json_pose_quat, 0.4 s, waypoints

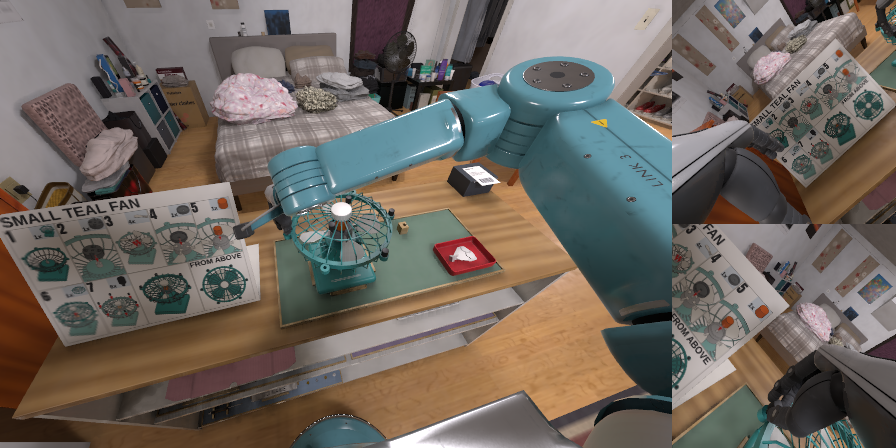R 506 3 204, 9 2 -100, 97 20 9, 3, tips 15 37 124, 25 55 126, 6 56 125. L 300 426 317, 0 0 -100, -100 0 0, 96, tips 15 12 123, 21 -106 124, 4 -106 125. Base. Head -14 46. Camera 160 -20 550, 68 -17 -72, -25 -97 0
{"right": {"position": [0.506, 0.003, 0.204], "rotation": [0.030, 0.630, 0.775, 0.035], "gripper": 0.003, "thumb": [0.015, 0.037, 0.124], "index": [0.025, 0.055, 0.126], "middle": [0.006, 0.056, 0.125]}, "left": {"position": [0.300, 0.426, 0.317], "rotation": [0.000, 0.707, -0.707, 0.000], "gripper": 0.096, "thumb": [0.015, 0.012, 0.123], "index": [0.021, -0.106, 0.124], "middle": [0.004, -0.106, 0.125]}, "base": [0.000, 0.000, 0.000], "head": [-0.250, 0.799]}

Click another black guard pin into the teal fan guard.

{"right": {"position": [0.505, 0.003, 0.200], "rotation": [0.029, 0.630, 0.775, 0.034], "gripper": 0.000, "thumb": [0.018, 0.052, 0.119], "index": [0.022, 0.045, 0.122], "middle": [0.006, 0.049, 0.122]}, "left": {"position": [0.300, 0.427, 0.317]}}
